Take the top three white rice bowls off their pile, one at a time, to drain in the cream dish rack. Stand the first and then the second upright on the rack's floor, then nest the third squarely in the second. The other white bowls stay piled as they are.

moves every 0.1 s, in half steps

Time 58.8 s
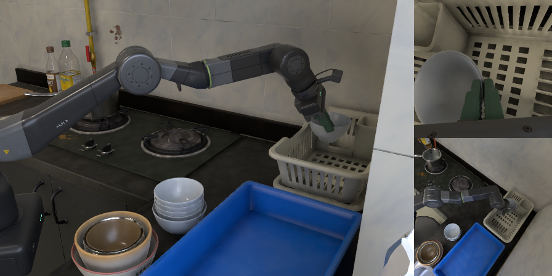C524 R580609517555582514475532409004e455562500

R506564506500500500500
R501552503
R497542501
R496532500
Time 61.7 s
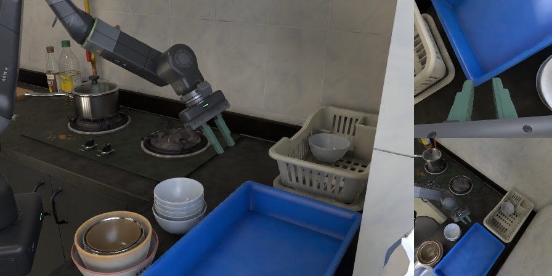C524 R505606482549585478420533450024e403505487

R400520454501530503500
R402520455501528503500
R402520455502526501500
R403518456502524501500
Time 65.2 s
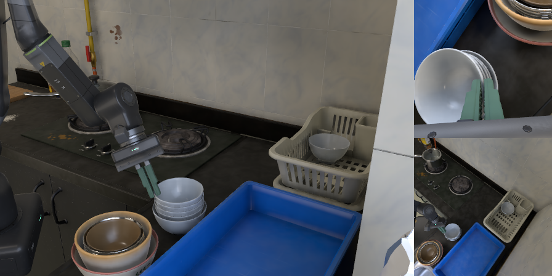C524 R466626464537586465407532481003e394501481

hold
R500498500
hold
hold
R500468500
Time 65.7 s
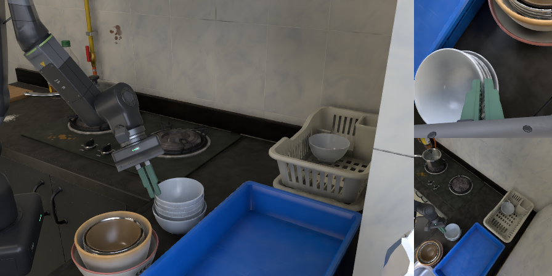C524 R466626464537586465407532481003e394501481

R504438500
R518420505501498498500
R539416512501496498500
R565430520498492499500
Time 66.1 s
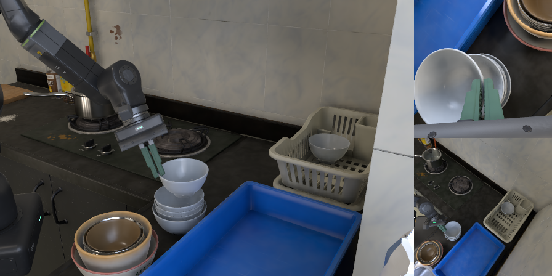C524 R471611465538586466408532480003e383497479

R585448524498488499500
R594460524501488498500
R595462523501486498500
R595462523499484497500
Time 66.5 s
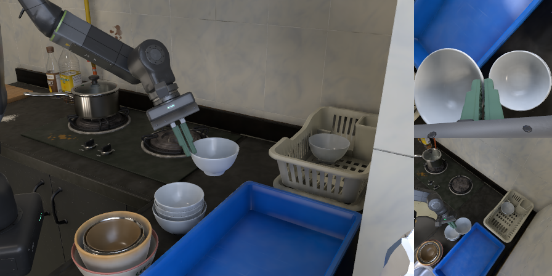C524 R488602470540586469409532472003e391500482

R597464524499484497500
R598468525501484498500
R598472525501484498500
R598478525499484497500
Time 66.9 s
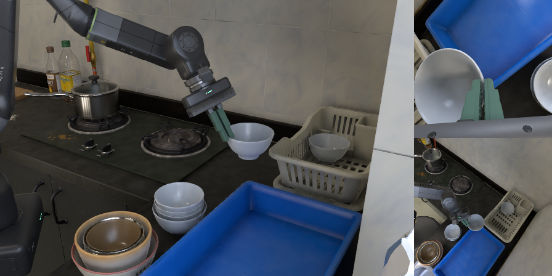C524 R512595476544586475414532460003e403505484

R598482525499484497500
R600486526501484498500
R600488526501484498500
R600492526501484498500
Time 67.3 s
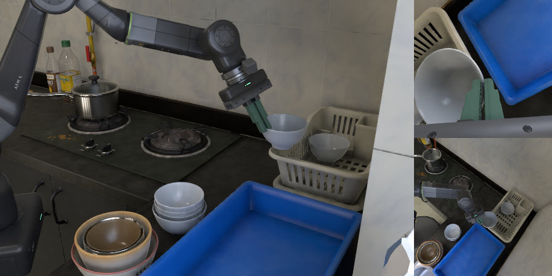C524 R531592481546586479419532451003e419514488

R600496526499484497500
R602500526499484497500
R599502527501486498500
R591504525501488498500
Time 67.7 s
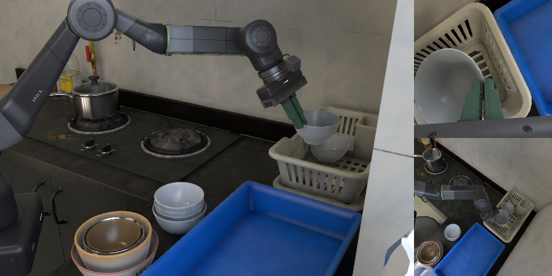C524 R556593487548586485425532441003e436529491

R581504522502490496500
R569504520502494496500
R553502516499496497500
R529500509
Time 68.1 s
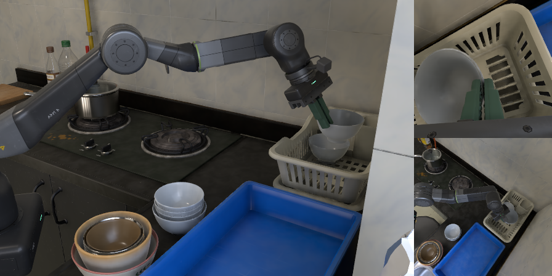C524 R571594492549586488429532437003e450548494

R508496502501498498500
hold
R497496501501500498500
R500502500
